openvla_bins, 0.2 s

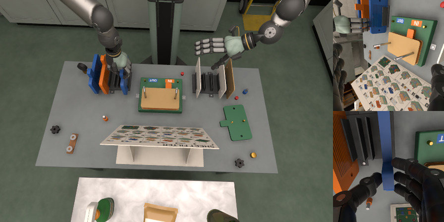R -217 -186 881, -2 37 93, 100 3 1, 15, tips 0 -17 145, 23 14 147, 0 15 146, -23 14 147. L 167 -217 748, -79 21 57, 61 32 73, 126, tips 0 76 145, 23 -74 147, 0 -74 146, -23 -74 147. Base. Camera 906, 3 -37 -93

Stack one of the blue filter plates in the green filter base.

128 128 128 128 128 128 20 128 127 128 128 126 128 128 128 128 128 126 128 128 128 128 128 128 128 255 128 128 128 128 128 128 128 128 128 128 128 128 128 128 128
